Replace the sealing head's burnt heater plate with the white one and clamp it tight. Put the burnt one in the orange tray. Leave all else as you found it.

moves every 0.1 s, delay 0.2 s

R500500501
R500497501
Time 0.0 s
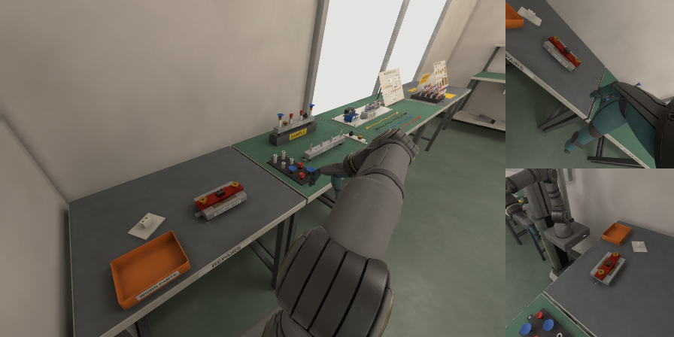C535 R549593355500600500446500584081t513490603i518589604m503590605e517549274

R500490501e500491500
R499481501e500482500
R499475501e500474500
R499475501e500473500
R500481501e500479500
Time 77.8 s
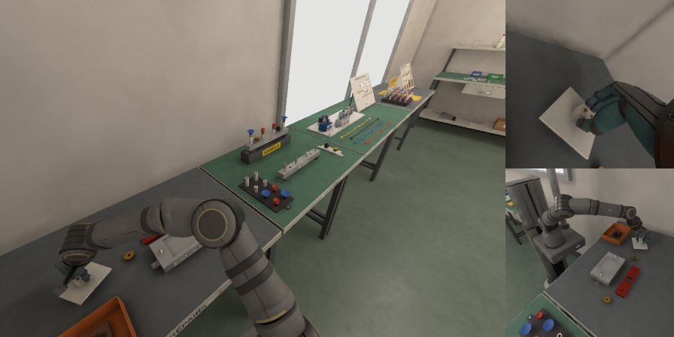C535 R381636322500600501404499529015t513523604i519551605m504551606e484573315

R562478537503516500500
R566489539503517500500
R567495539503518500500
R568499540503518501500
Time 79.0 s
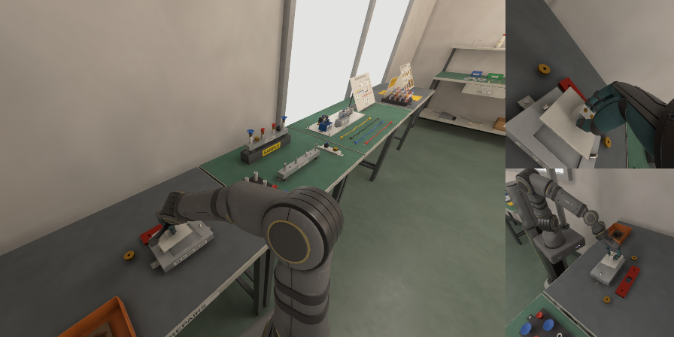C535 R435630354500599510428493569015t513523604i519551605m504551606e515552293

R504508503
hold
hold
hold
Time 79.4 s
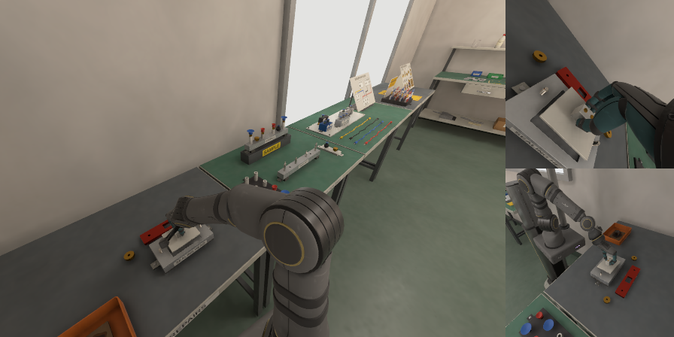C535 R438634356500599511430492571015t514523604i517551605m503551606e514552293

hold
hold
R500502500501496499500
R500505500501493499500
R500508500501493499500
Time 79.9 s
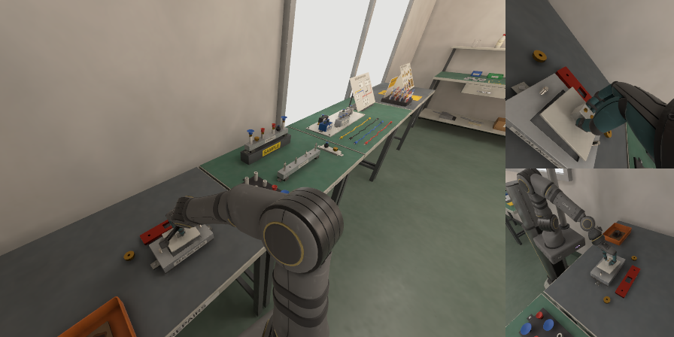C535 R438635356500599511429492570015t514523604i517551605m503550606e514552293

R500508500
R500506498
R500503496
R501501494t500516495
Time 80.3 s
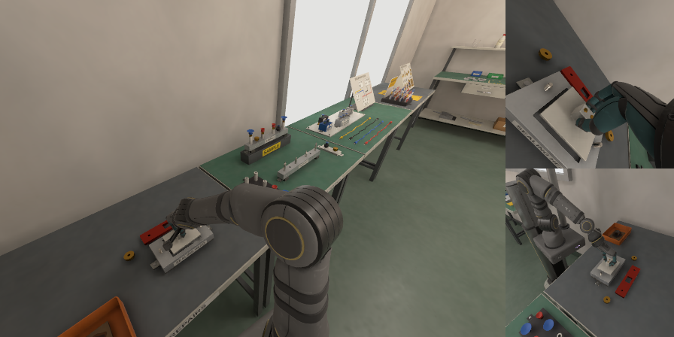C535 R438637355500599512425492566015t514523604i517551605m503550606e514553295

R501501494
R500502497497500500500
R500504500494500500500
R500505502491500500500
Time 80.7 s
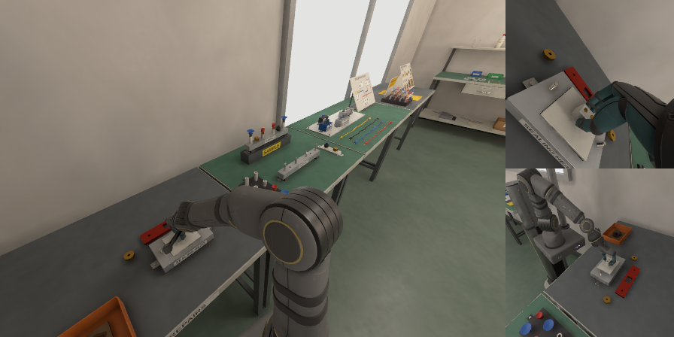C535 R438637354500599512425492566015t514523604i517551605m503551606e514552294

R500506503490500500500
R501505504
R501504505
hold
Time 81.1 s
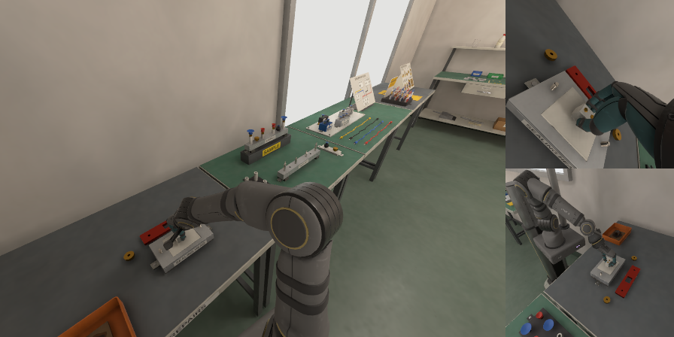C535 R438639354500600502425499566015t514524604i517551605m503551606e517555301

R500501503499500500500
R500501502
hold
Rt499516495
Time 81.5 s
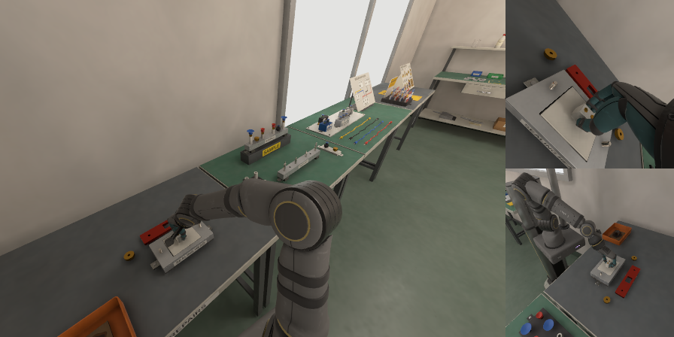C535 R438639355500600501425499566015t514524604i517551605m503551606e518556303

hold
Rt499512497i500492498m500495498
Rt500504499i500497499m500498499
Rt500499500i500501500m500501500
Rt500499500i500501500
Rt500498500i500502500m500502500
Rt500498500i500502500m500503500
Rt500495500i500507500m500507500
Rm500508500
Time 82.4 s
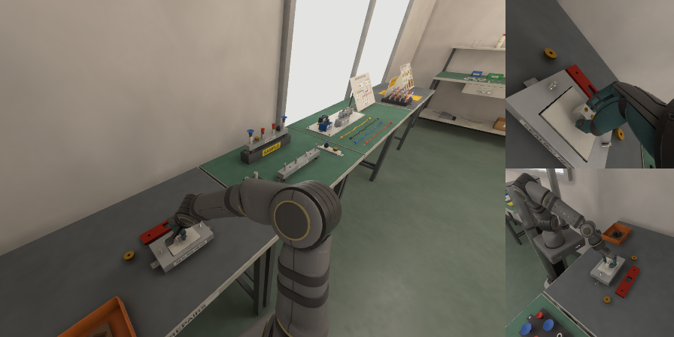C535 R438640355500600501425500566020t513521604i517553605m503553606e518556303

Rt500498500i501505500
hold
hold
hold
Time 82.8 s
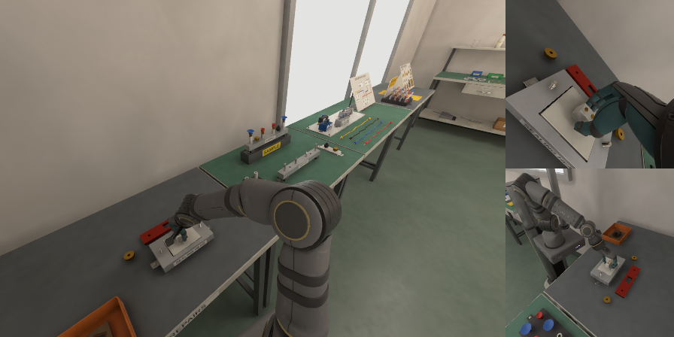C535 R438640355500600501425500566031t513518604i518560605m503561606e518556303

hold
R500490500t499495500i500506500m500505500
R499479502t499489500i500511500m500511500
R491469510500501500500t500485500i500516500m500515500
R480466521500502500500t500486500i500514500m500514500e498509518
R467474534499503500500
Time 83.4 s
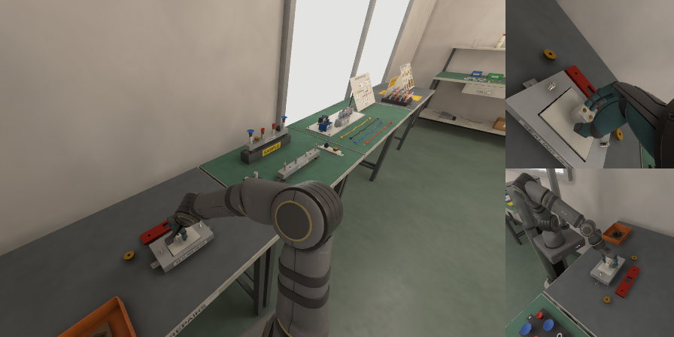C535 R438636355500600501425500566045t512511604i518568606m503568606e519556303

R458488543499503500500t500495500
R456506545499504500500m500501499
R458522542500504500500
R468533532501504500500
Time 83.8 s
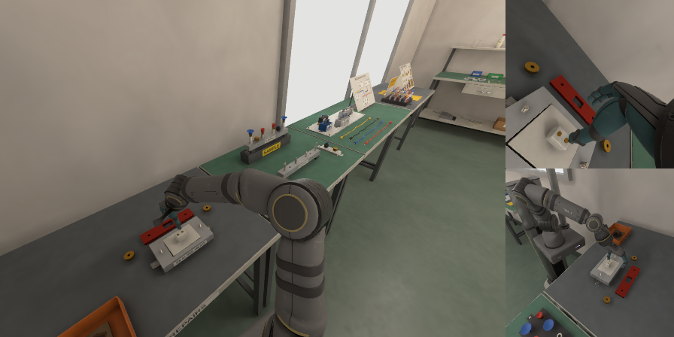C535 R428629365500600500427500568068t513499604i518579606m503579606e513562314

R479538522
R489536512501502501500
R495529506
R499519502
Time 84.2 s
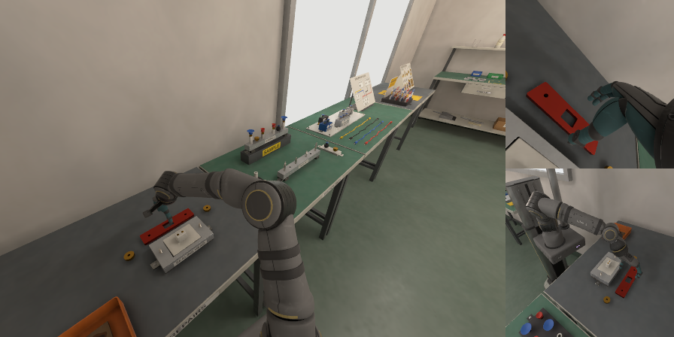C535 R418638375501600500430501571068t513499605i518579606m503579605e504571322

R500510500
hold
hold
hold
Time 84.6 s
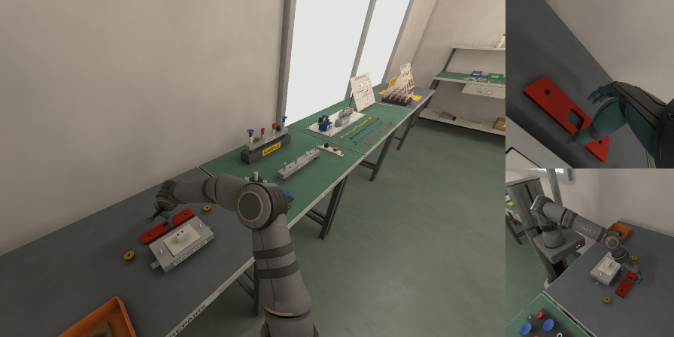C535 R417644376500600500430500572068t513499605i518579606m503579605e503572323

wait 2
R500508501t500505500i500496500m500495500e500505504
R500516501
R500521501t500505500i500496500m500495500
R500519500t500505500i500496500m500495500
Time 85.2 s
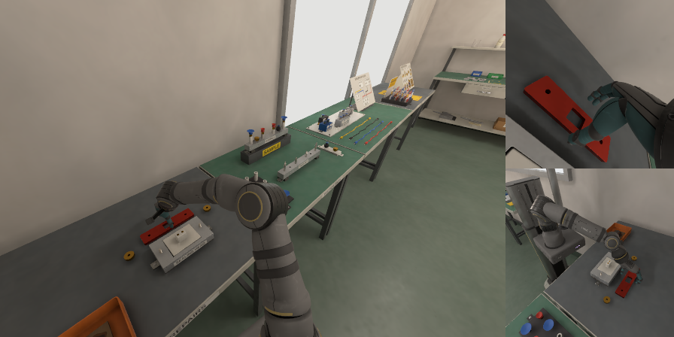C535 R417645376500600500430500572064t513501605i518577606m503577605e503573324

R500513500t500505500i500496500m500495500
Rt500505500i500496500m500495500
Rt500504500i500496500m500495500
Rt500504500i500496500m500495500
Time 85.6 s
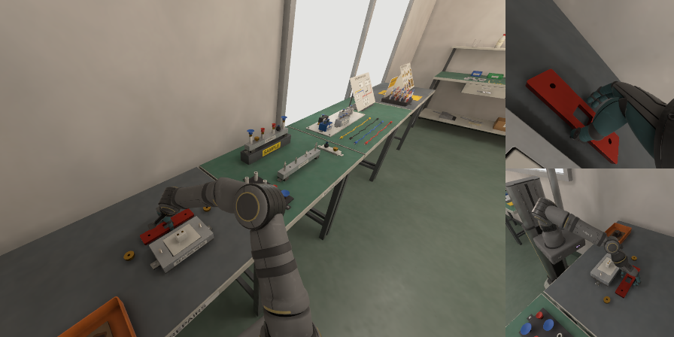C535 R417651376500600500430500572051t513507605i518572605m503570605e501574325

Rt500499500i500495500m500495500
Ri500495500m500495500
Ri500495500m500501500
R501500500i500495500
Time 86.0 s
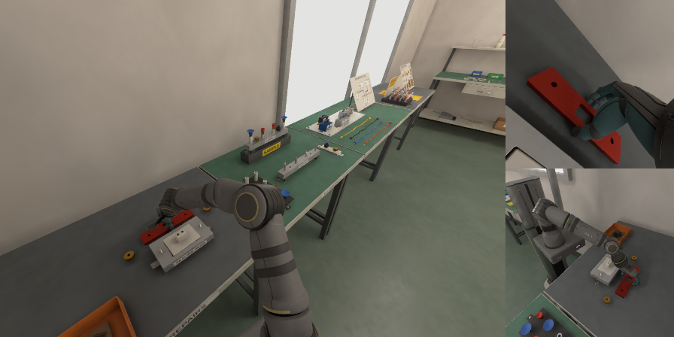C535 R417651376500600500430500572047t513507605i518567606m503566605e501574325

Ri500497500
Rt500507500i500496500m500497500
Rt501514499i500493498m500494499
Rt501519498i500489498m500493499
Rt501517498
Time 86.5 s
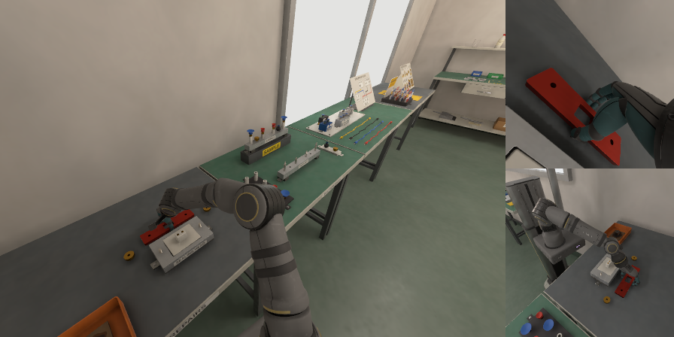C535 R417651376500600500430500572045t513507605i518565606m503566605e501574325

Rt501518498i500488498m500493499
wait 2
R500490500
R501479500
R501465500
R504456497
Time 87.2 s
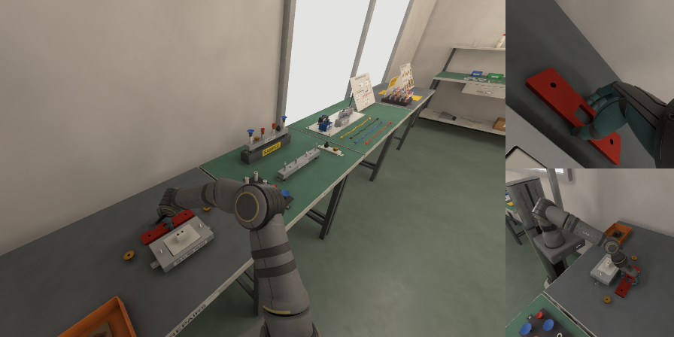C535 R418648376500600500430500572043t513508605i518564605m503564605e502574324

R512448487
R523447476e528469473
R535457464e534463462
R543471456e536462453
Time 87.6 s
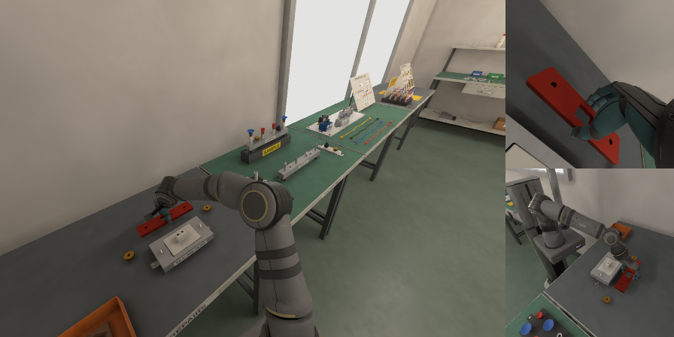C535 R421633372499600500430499572043t513508605i518564605m503564605e507567319

R544487456
R539499459
R529510470
R519516481
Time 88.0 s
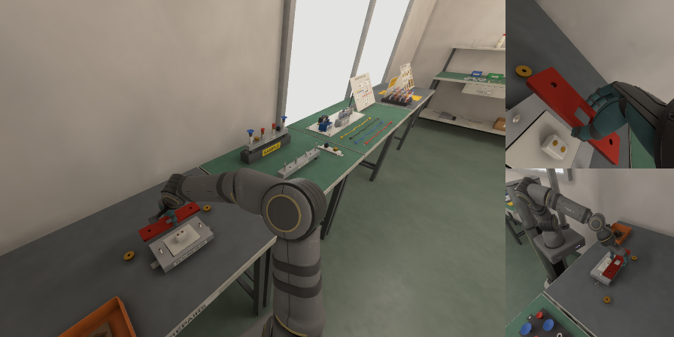C535 R433628360499600501430499571043t513508605i518564605m503564605e517556305

R510514490
R505508496
hold
hold
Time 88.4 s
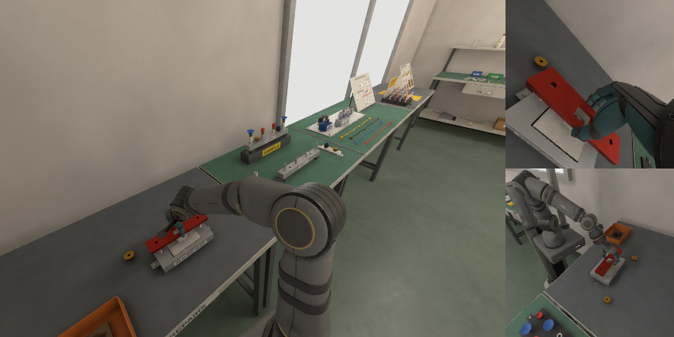C535 R437633355500600500430499571043t513508605i518564605m503564605e518554299

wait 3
R500500501501500499500
R500501501501500498500
R500504501
R500507501501500498500
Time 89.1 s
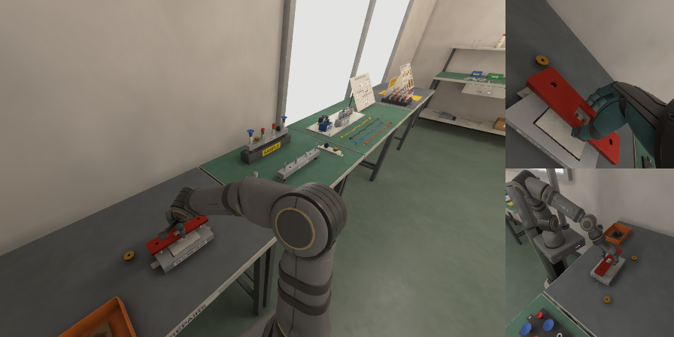C535 R437633355500600501430500571043t513508605i518564605m503564605e517554299

R500509500
R500510500
R500508500
R500507500
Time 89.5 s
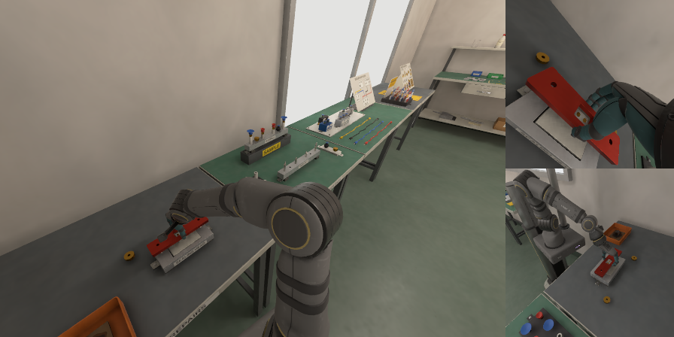C535 R437635355502600502430500571043t513508605i518564605m503564605e516554299

R501505501
R500504500
hold
hold
